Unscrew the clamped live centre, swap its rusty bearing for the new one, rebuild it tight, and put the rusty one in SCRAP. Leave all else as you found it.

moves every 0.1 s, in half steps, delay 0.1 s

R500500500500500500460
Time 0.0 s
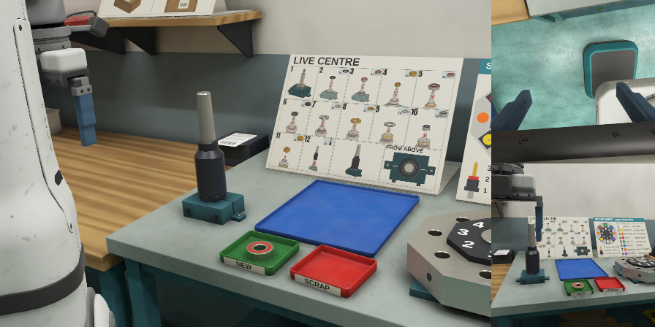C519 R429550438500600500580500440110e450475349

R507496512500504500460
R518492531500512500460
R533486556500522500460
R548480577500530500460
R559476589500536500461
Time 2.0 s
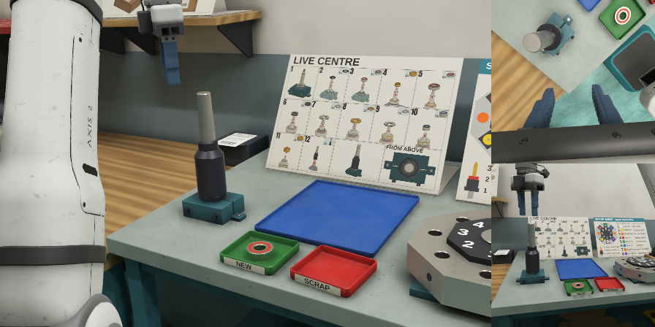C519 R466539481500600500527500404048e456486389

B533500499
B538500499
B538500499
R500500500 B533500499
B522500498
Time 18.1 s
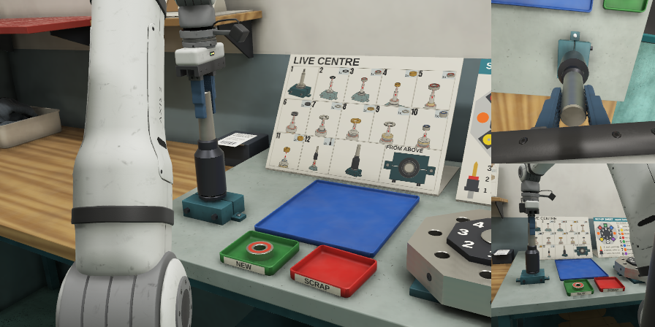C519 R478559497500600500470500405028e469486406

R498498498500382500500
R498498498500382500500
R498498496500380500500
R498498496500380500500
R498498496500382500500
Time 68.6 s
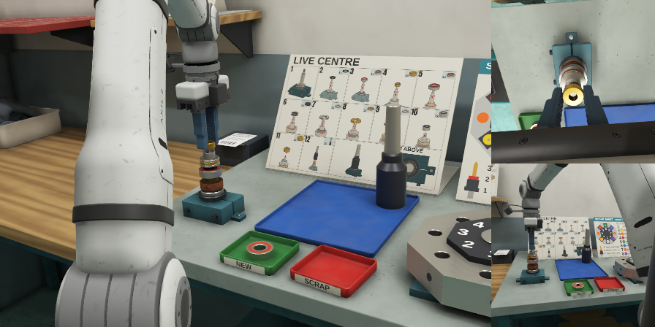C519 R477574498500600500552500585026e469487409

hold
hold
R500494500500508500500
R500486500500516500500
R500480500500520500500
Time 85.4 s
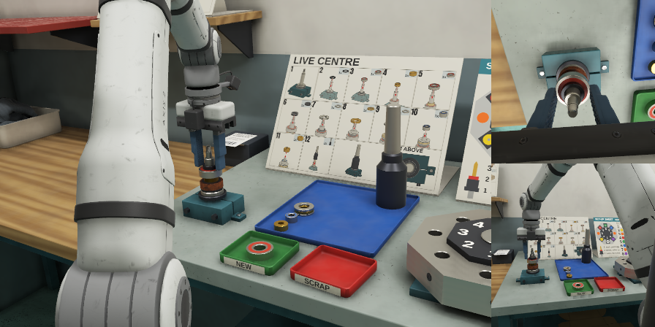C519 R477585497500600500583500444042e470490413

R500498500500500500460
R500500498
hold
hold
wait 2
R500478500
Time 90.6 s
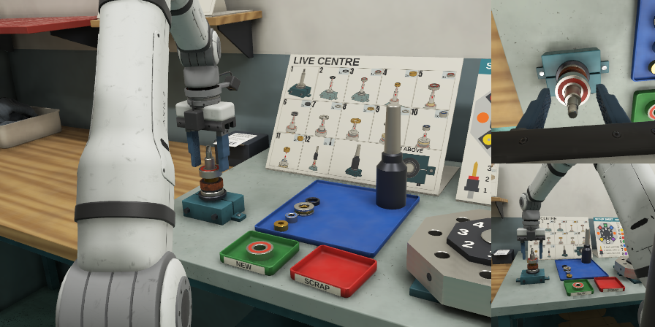C519 R477587497500600500583500444059e470490414

R500508500
hold
R500498498500500500460
R500498500500500500460
R500500500500500500460
R500500500500500500460
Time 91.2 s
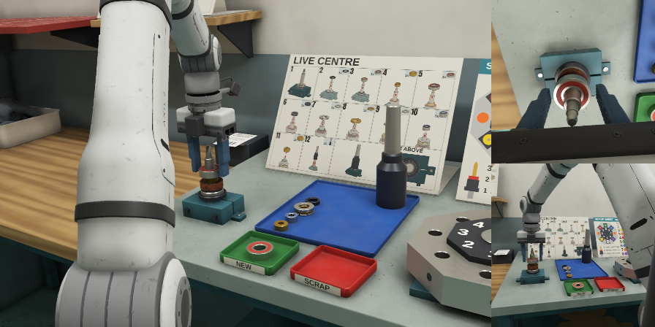C519 R477588497500600500583500444050e470490414

R500500500500500500460
R500500500500500500490
R500500500500500500490
R500500500500500500490
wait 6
R500476500
R500450500
R500422500
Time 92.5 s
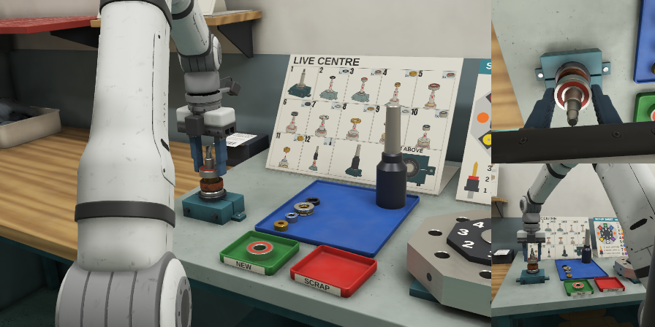C519 R477585497500600500583500444046e469489412

R506412498
R527424482
R554450465
R579488449
R589518445
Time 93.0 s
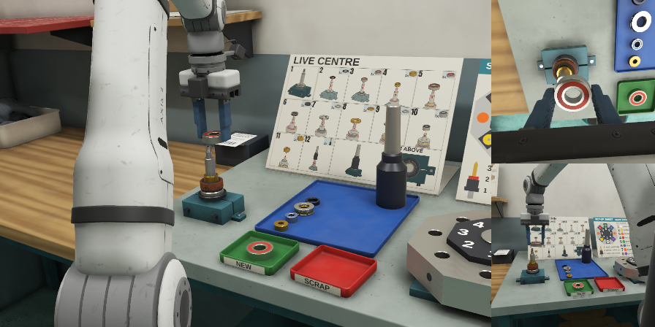C519 R483569494500600500583500445046e471486405

R589544445
R585560445
R581568447
R579570449
R577570450
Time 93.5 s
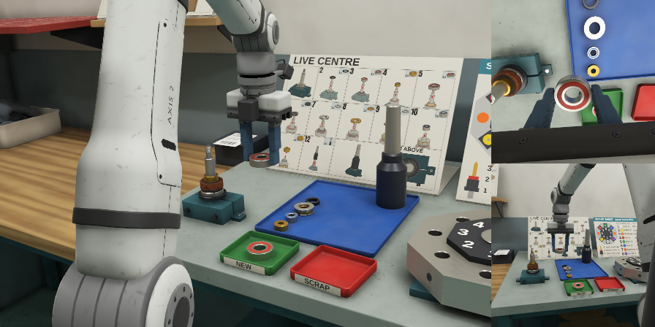C519 R505580480499600500583500445046e478484400

R577570450
R570570456
R556572463
R533570476
R515560489
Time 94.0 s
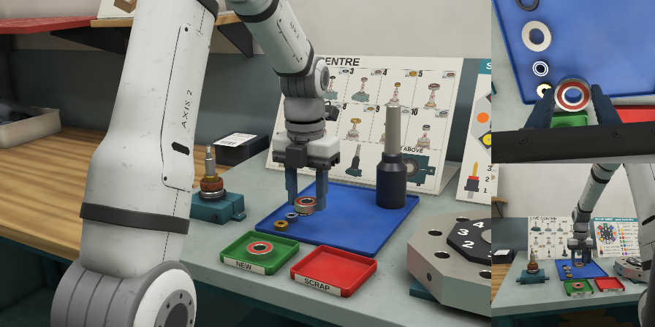C519 R523599468499600500583500444046e487487402

R504542498
R500524500
R498508500
hold
hold
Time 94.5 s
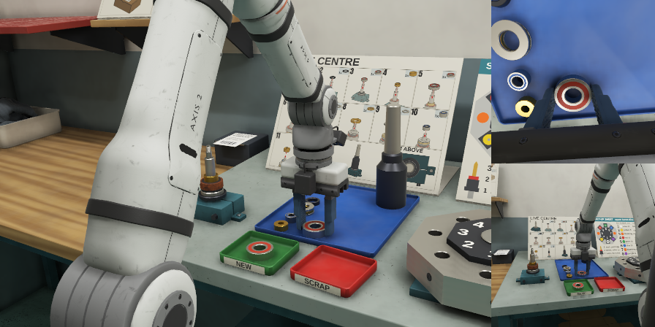C519 R525609467500600500583500444046e491490407

R498502500500500500510
R500502500500500500509
hold
R500500500
R498496500
R496478500
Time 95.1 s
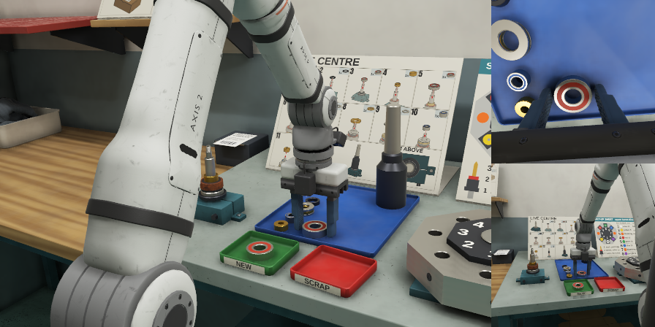C519 R525609467500600500583500445055e491490407

R492456504500500500486
R475436515
R456428529
R438428540
R430430544
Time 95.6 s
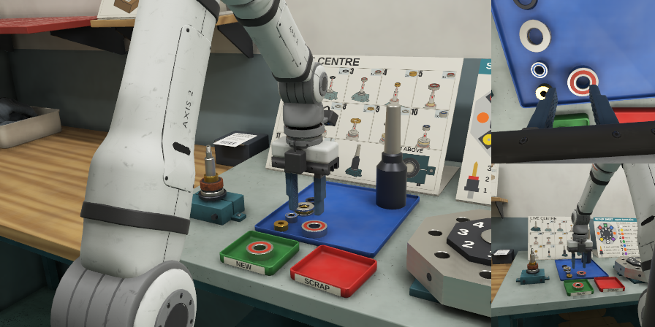C519 R520598470500600500583500445041e486486402

R428432546
R429432548
R426432546
R424434546
R423442550
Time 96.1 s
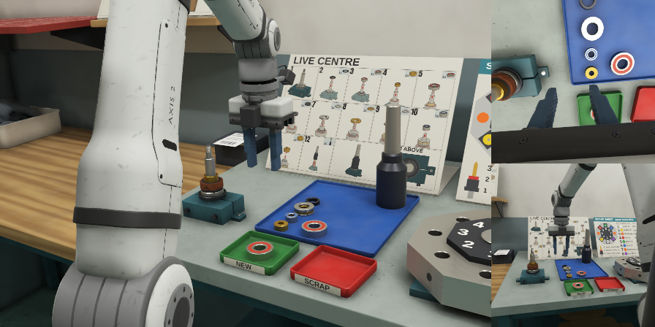C519 R502580482500600500583500444041e477484401

R419456553
R415478555
R417500553
R444536535
R473568516
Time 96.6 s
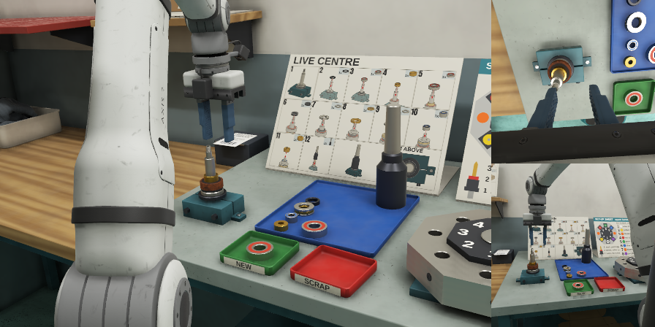C519 R481571495500600500583499444041e470486407

R494582502
R500580500
R500562498
R500542498
R500520500
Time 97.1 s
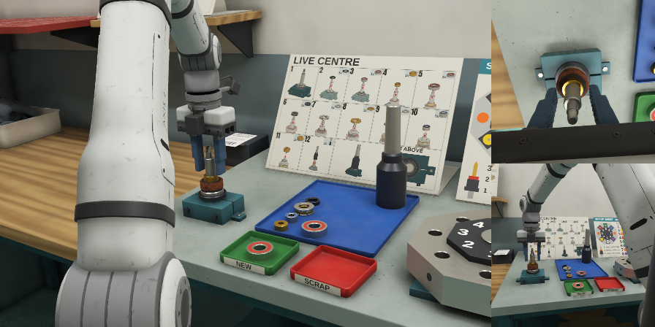C519 R478589497500600500583500444041e470490414

hold
hold
R500498498500500500460
hold
hold
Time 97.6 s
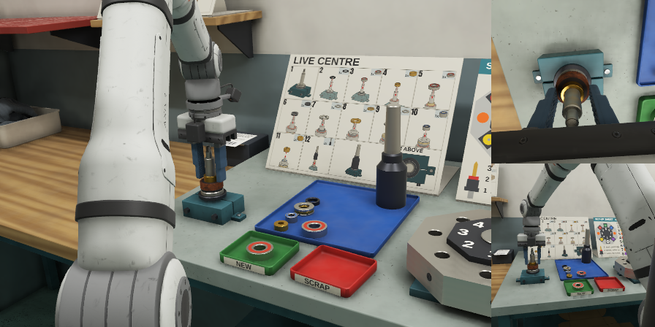C519 R477591497500600500583500445032e470491415

hold
hold
hold
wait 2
R502476500
R502452500
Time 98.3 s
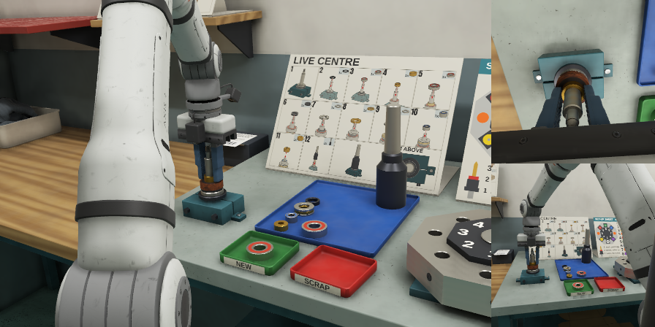C519 R477590497500600500583500445028e470491415

R502428500
R502418502
R512414503
R528424506
R559456513
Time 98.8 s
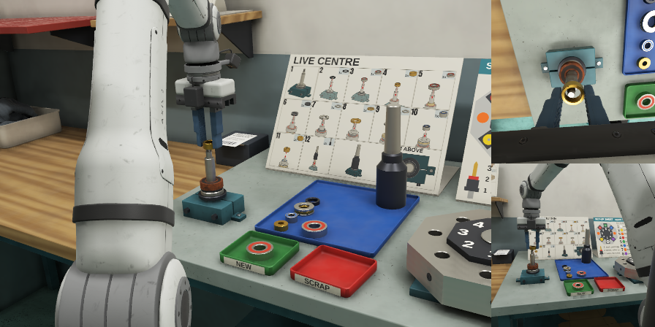C519 R480571498500600500583500445028e470487409

R589492519
R603524522
R599542520
R593554519
R589562519
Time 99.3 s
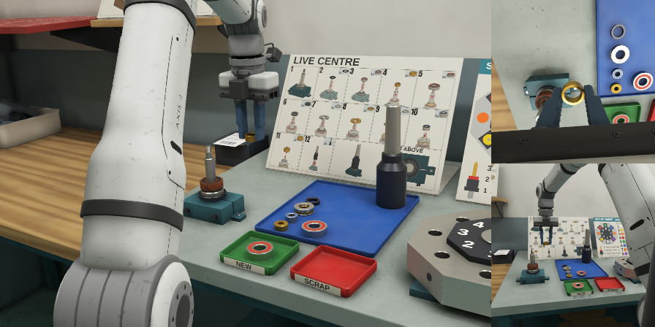C519 R504576503500600499583500445028e480493417

R587566519
R587566517
R587564517
R585566517
R573568516
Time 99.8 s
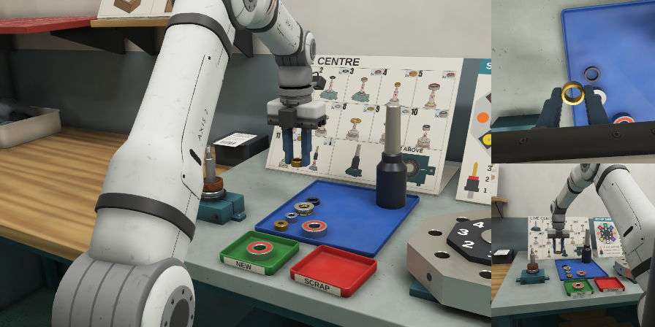C519 R524591507500600499583500445028e490502425

R555568511
R530562504
R512554501
R502538500
R500522500
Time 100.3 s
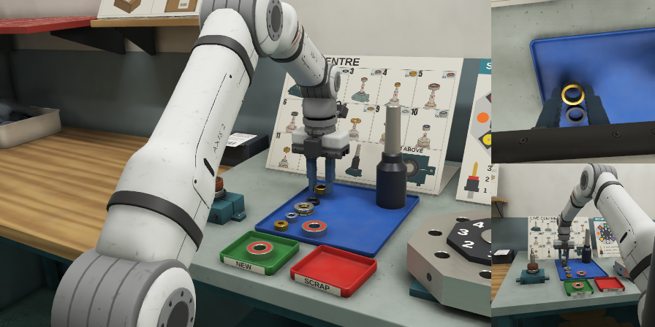C519 R534607509500600500583500445028e498512432

R500510500
hold
hold
R500504500500500500510
R500504500500500500509
hold
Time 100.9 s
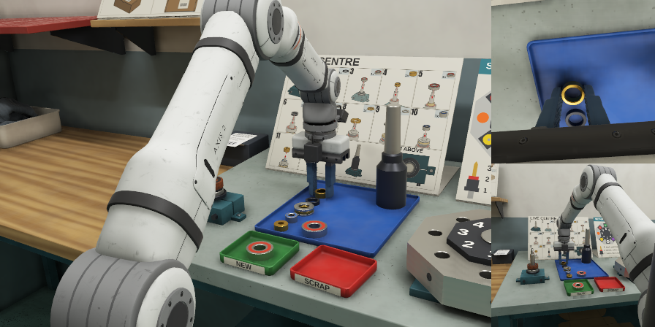C519 R534609509500600500583500445030e498513433

hold
R496488498
R494466498
R480442495500500500522
R455428490
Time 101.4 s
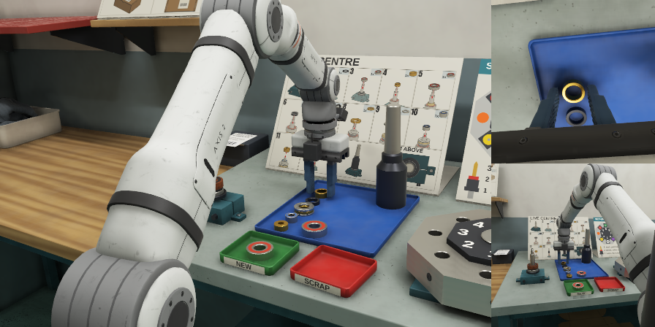C519 R534607509500600500583500444037e498512432

R429424486
R417424483
R413428481
R413430481
R411430481
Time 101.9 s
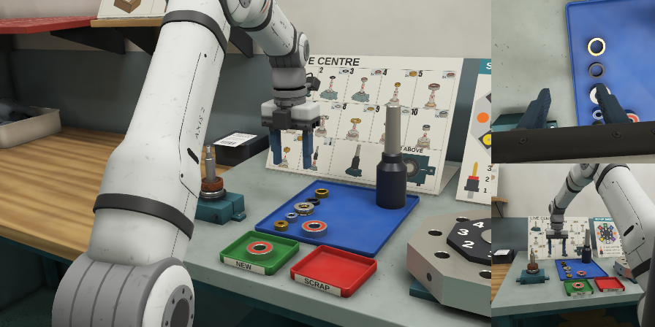C519 R515586505500600500583500444059e484497421

R411430481
R409436481
R403448479
R399470480
R399496480
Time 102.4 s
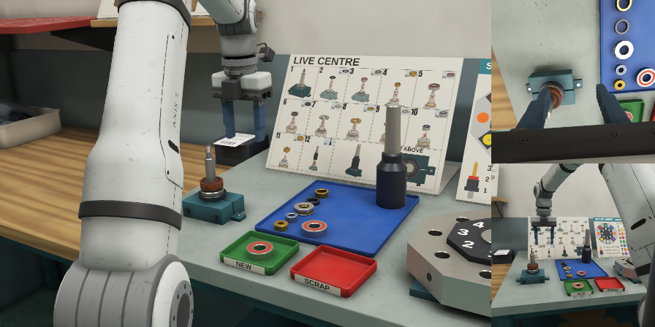C519 R490571500500600500583500444059e473489411

R423528484
R459562490
R490584497
R500590500
R500576500
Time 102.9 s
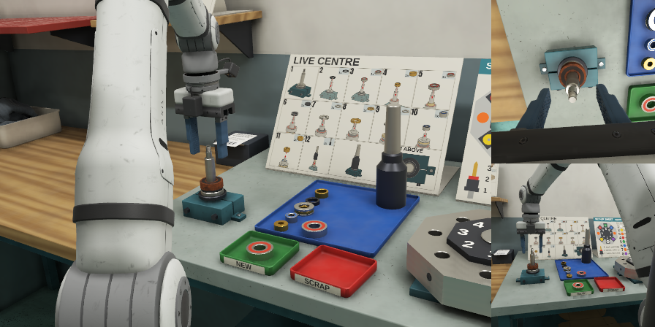C519 R477581497500600500583500444059e469489412

R500556498
R500532498
R500512500
hold
R500500500500500500460
